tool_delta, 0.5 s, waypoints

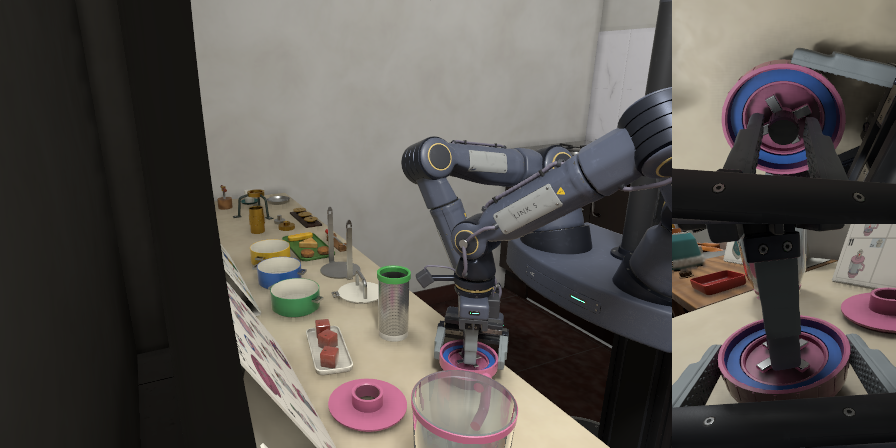R 233 528 803, -33 14 -93, -94 0 33, 103. L 231 511 796, 0 100 0, 21 0 98, 34. Base. Camera 572, -1 31 95, 100 3 0

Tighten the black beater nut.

R500500500500500500491 L499500499500500411500 B500500500
